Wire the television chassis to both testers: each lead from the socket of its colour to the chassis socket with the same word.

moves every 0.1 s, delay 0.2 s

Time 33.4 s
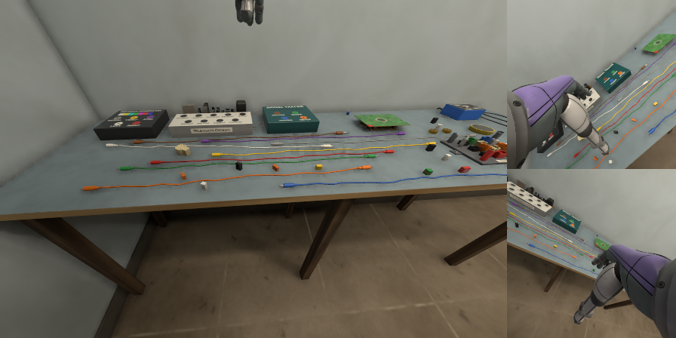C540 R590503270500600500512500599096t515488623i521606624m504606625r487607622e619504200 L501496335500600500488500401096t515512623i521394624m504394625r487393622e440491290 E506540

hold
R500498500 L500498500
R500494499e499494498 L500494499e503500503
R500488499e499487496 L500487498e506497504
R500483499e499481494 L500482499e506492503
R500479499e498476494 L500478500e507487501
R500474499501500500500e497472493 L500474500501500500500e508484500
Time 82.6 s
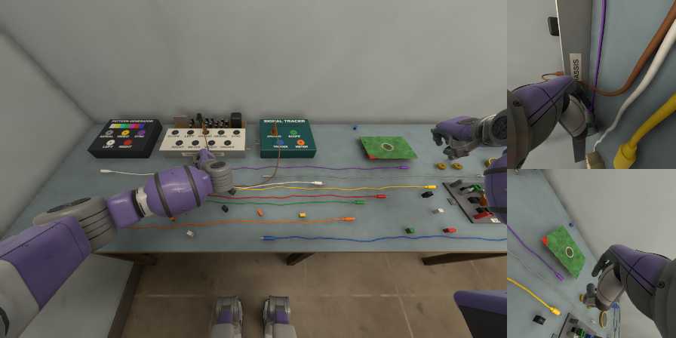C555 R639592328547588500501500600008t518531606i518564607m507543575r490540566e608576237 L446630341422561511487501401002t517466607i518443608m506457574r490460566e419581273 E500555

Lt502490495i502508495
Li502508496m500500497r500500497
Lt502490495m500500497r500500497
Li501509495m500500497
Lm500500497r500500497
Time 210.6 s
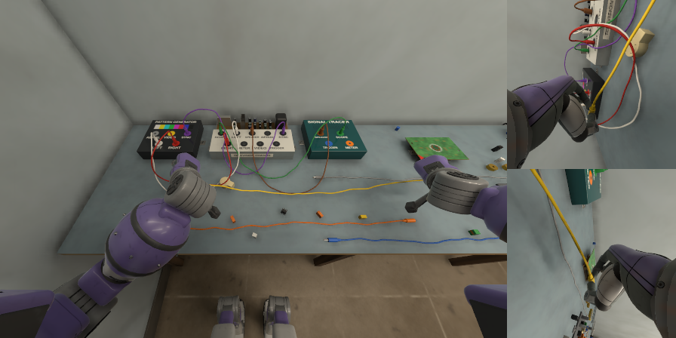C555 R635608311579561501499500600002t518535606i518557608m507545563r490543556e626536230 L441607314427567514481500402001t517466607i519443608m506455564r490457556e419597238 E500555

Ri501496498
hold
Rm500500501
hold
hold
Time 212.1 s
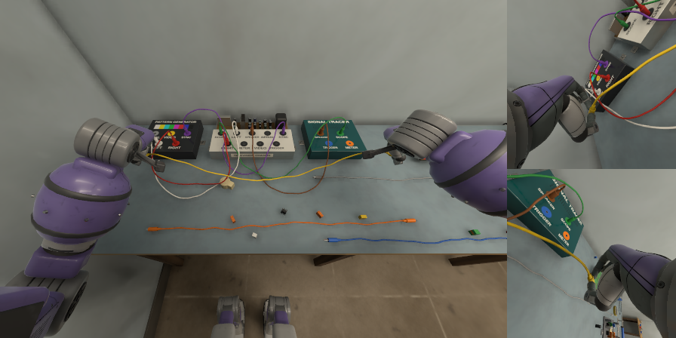C555 R600595328548587490526497597002t518535606i519557608m507545564r490543556e617557249 L415595330454589504498504400001t517466606i519443608m506455563r490458557e410590246 E500555

R450497523502501515500e475516530 L465497523501493487500m500500501r500500501
R449501523503498514500e476514526 L465501523501494487500t501494497i501505497m500500501r500500501
R451504522503496513500i501495497 L467504523501494488500t501493497i501506497
R451508522503495513500i501496498 L468507522501494488500t501492496i501507496m500500499r500499499
R451509522503494513500 L468508522501494488500t501491495i501508495
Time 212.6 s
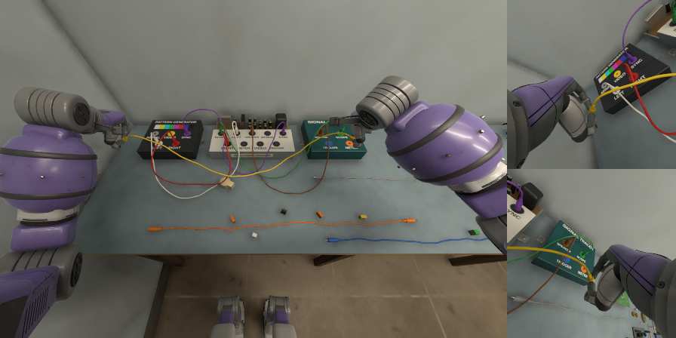C555 R572595341523597494526500597002t518535606i519557608m507545564r490543556e604566264 L397595343479598500512503401001t517466606i519443608m506455564r490457557e408585254 E500555

R452512521503494513500 L469512521501495488500t501490495i501509495
R459521518503495514500i500495497 L475521518501496488500
R467532514503496514500i500496498m500500499 L482532514501497488500
R479543508503497513500t501505498i501495497e494518488 L491542508502498489500
R489548503503499511500t501506498i501494497e498517483 L499548503502499490500
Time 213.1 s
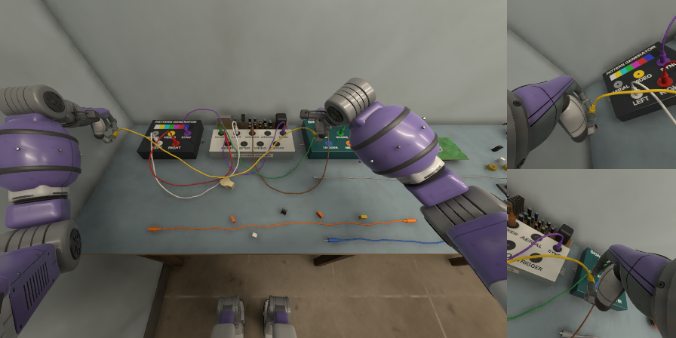C555 R551604350502600499518501598002t518535606i518557608m507545564r490543556e592574270 L386603352499600500519500402001t517466607i518443608m506455562r490456555e408581262 E500555

R494547500502500509500t501507497i501493496 L505547500502499492500
R493540499501500506500t501508496i501492495 L508539500502499495500
R490526499500500500500t501509496i502491495 L510526500501500501500t502491495i502508495
R488511500500500495500t501508496i502492495 L513512500499500505500t501494497i501506497
R488503500500500493500t500505497i501494497 L512504500499500507500t501495498i501505498
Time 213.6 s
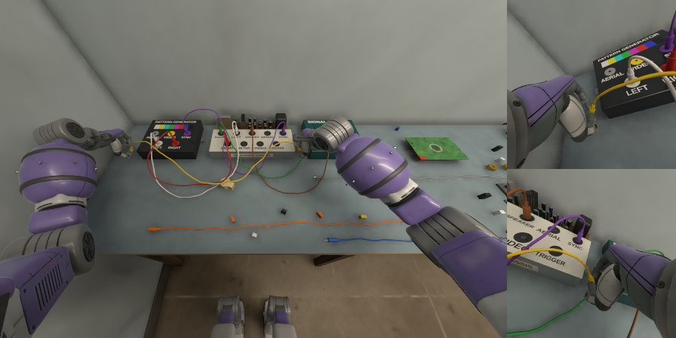C555 R545624351490599501517501599002t518535606i518557608m507545563r490543556e588582264 L388624353510599502521500402001t517466606i518443608m506455562r490456555e412586259 E500555

R492502500499500494500t500504498i500495498 L509502500499500507500m500500501r500501501
R493501499499500496500t501505498 Lt501495498i501505497
R496500500t501506498i501493497 Lt502494497i502506496
Rt502507497i501492496 L503500500i501507495
Rt503508496i502491495 Lt502493497i501508495m500500499
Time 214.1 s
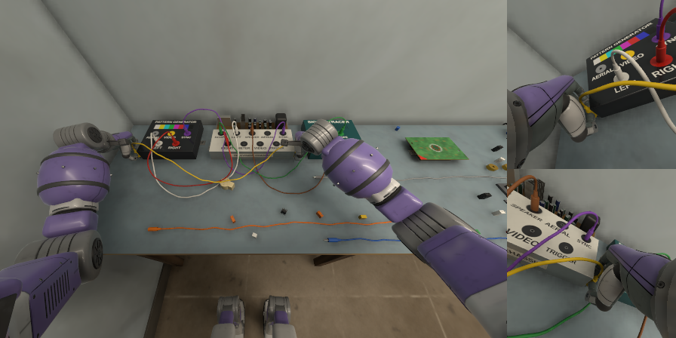C555 R542625351498600500517500599001t516535606i518557608m507545563r490543556e584582267 L391625353502600501521501402001t516465606i519443608m506455563r490457556e414588258 E500555

Rt503509495i502490494 Lt502492496i501510494r500499499
L502501500501501493500t502491496i502510494
L502501500502501487500t503491496
L502501500501500495500
L503500500498500509500
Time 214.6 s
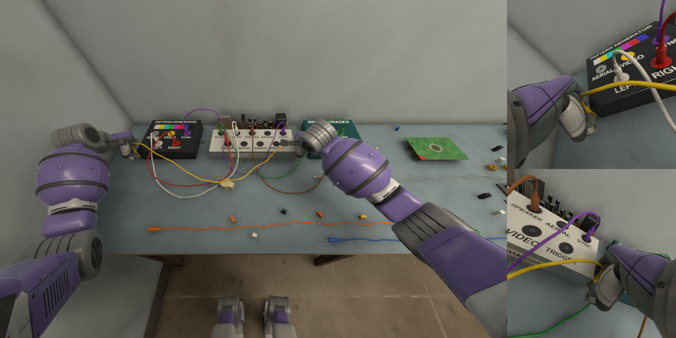C555 R542625352498600500517500599001t516535606i518557608m507545563r490543556e584582267 L391625353510599502521500402001t515465606i518443608m506455562r490456555e414587259 E500555

L504499501496500516500
L503499501496500516500
L503500501499500505500
L502500500502501493500
L502500500502501491500
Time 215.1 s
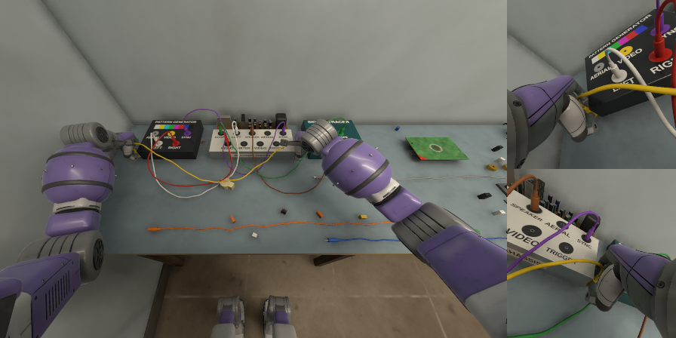C555 R542625352498600500517500599001t516535606i518557608m507545563r490543556e584582267 L390625353493600499521500402001t516465606i518443608m506455562r490456555e415588258 E500555

hold
L502500501500500499500
hold
hold
R506494492500499500500 L494494493
R513486485t503514493i503487492 L487485486t503487493i503514491
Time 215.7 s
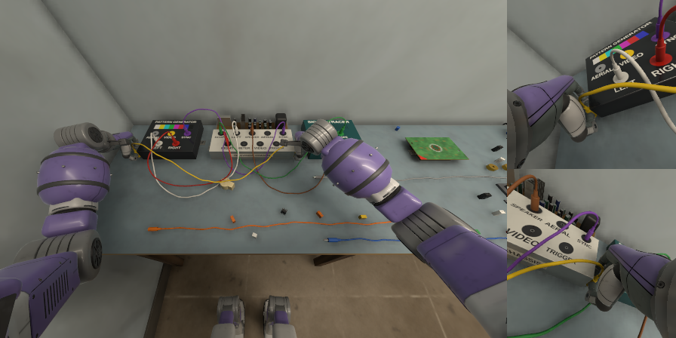C555 R542625352498600500517500599001t516535606i518557608m507545563r490543556e584582267 L391625353501600500521500402001t516465606i518443608m506455562r490456555e414587258 E500555

R512468481501498500500t503513493 L488468481t503488494i503513492
R504453480501497500500t502509496i502491495 L496453480501499500500t502492496i502510494
R498445480501496500500t501510495i502490494e518483503 L501445480501499499500t502493497i502509495
R495445479500495500500t501512494i502489493 L502444479501499499500t501491496i502510494
R487448477502495501500t502513493i503487492 L504448476503499499500t501489495i502511493
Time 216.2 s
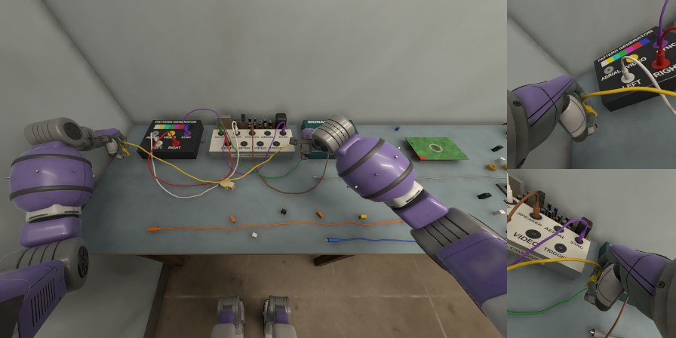C555 R545608343498600502513498599001t518535606i518557608m507545563r490543556e593578263 L387608344502600502521502402001t518465606i518443608m506455562r490456555e408586253 E500555

R476454474505494501500t502515492i503486491 L507455473505499499500t501488494i502512492
R464467471508493500500 L510468471508499499500t502486493i503514491
R455480471510493499500 L512481471510499499500t502485492i503515490
R449491471511493500500i503485491 L514491471512499498500e517521469
R446496472512493500500t501511494i502489493r500500499 L515496472512499498500e523522467
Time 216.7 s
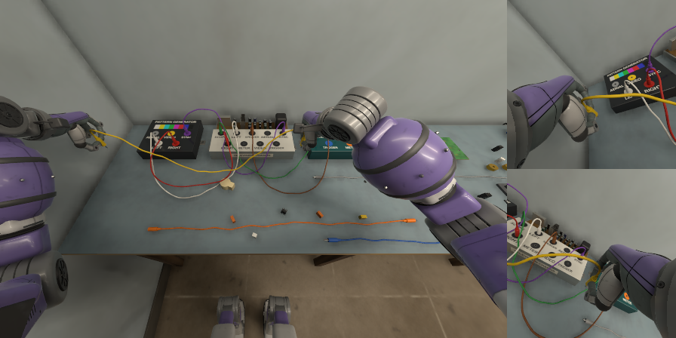C555 R534589331497599511503489599001t517535606i519557608m507545563r490543556e592576267 L391589333502599511523511403000t517465606i521443608m506455562r490456555e406588243 E500555

R447499473512493500500t501507497i501493496m500500499 L515499474512499499500e526520467
R448499477511493500500 L516500479511499499500e526517471
R454501491507492500500 L522501497507499499500
R465501508502492500500t501508496i502492495 L527501520502499499500t502487493i503513491
R485502526495495500500m500500501e492492515 L526501541496500499500t502491496i502509494
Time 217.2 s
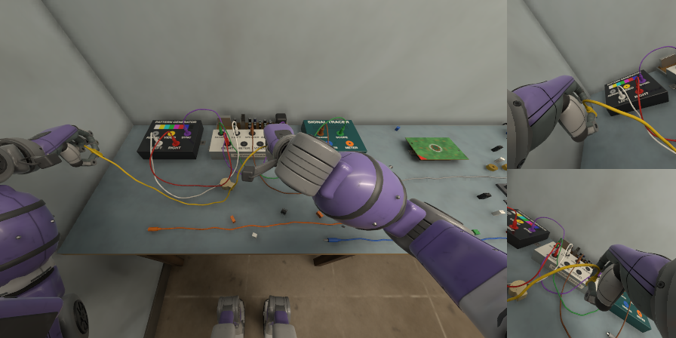C555 R506587319495595530491469595001t517535606i518557608m507545562r490543555e576584271 L399587321504595532525530408001t517465606i518443608m506455562r490456555e418598230 E500555

R502502537491497501500 L523502553491500499500t502493497i502508496
R513501543488498501500t501510496i501491495r500500501 L521501559489500500500i502508495
R516502542488498501500t501511495i501489494 L520502558489499500500t501491495i502510494
R515504542489498501500t502513494i502488493 L519504556489499500500t501489495i501511493
R514508542490498500500t502514492i503487491 L517508556490500500500t501488494i501512492
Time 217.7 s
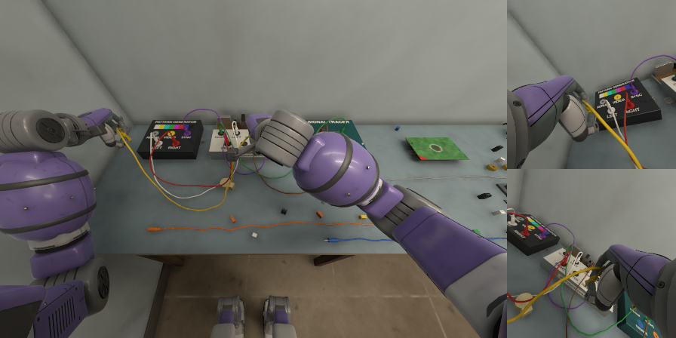C555 R503588334493598518484481597001t517535606i519557608m507545563r490543555e574578277 L411588343505598521526519405001t518465606i519443608m506455562r490456555e419592255 E500555

R510518541493499500500t502515491i503485490 L513518552492500500500t502486493i503514491
R506529538496499500500 L509529546495500500500t502485492i503515490
R503538534498500500500e493501502 L504539538
R501540528 L501542530
R500538518 L500539518
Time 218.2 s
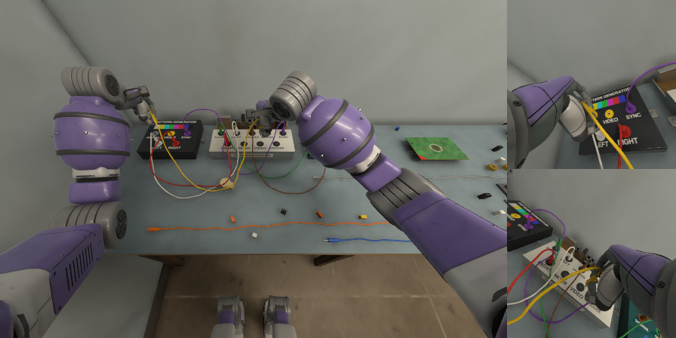C555 R509599356492600504481495598001t517535606i520557608m507545563r490543556e571575282 L418599370505600507527505404001t517465606i518443608m506455562r490456555e425582275 E500555

R500531509 L500531509
R500518502 L500518502
Rt502511494i501489493m500500499r500500499 Lt502489494i502511493
Rt501507497i500493496 L500501500t501493497i501507496
hold
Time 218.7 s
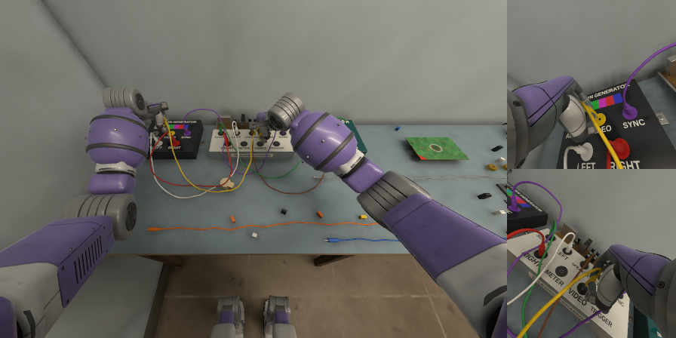C555 R509612361492600504482494598001t517535606i519557608m507545563r490543556e569577281 L418612375505600507527506404001t517465606i518443608m506455562r490456555e428582276 E500555

hold
hold
hold
R500502500501500501500t502509495i502492495m500500501r500500501 L500503500498500499500t501492496i502509495
R499504499502500501500t502512493i502489493 L500505500497500498500t502488494i503512492
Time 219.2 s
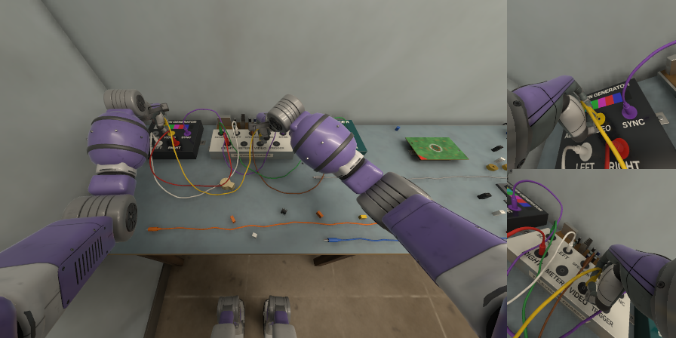C555 R509612361492600505482494598001t517535606i518557608m507545562r490543555e569577281 L418612375505600507527506404001t517465606i518443608m506455562r490456555e428582276 E500555

R500507499i502488493 L500507500
R500508500501500500500t502513493 L500508499499500499500
L500506499
R499502500
Rt504515492i495488492 Lt501485492i503515491
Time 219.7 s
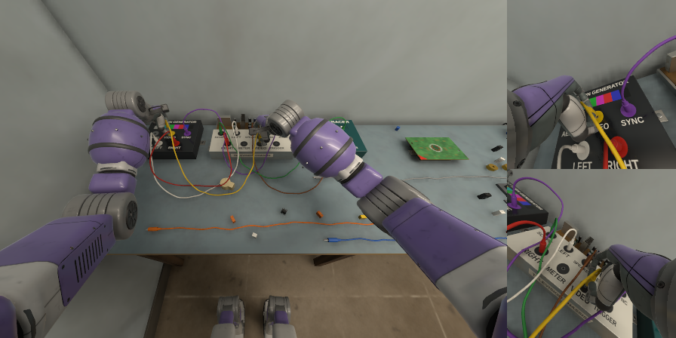C555 R509615361492599507482492598000t515536606i527555608m507545563r490543556e569579279 L418615375507600505527503404001t518465606i518443608m506455562r490456555e428582277 E500555

Rt504514493i494490493 Lt502482490i504517489
Rt504516491i496486491 Lt502480488i504519487
Rt503513493i500487491m500500499r500500499 Lt503478486i505521485
Lt503477484i505522483
R501501500 L500502500t504475482i506524481
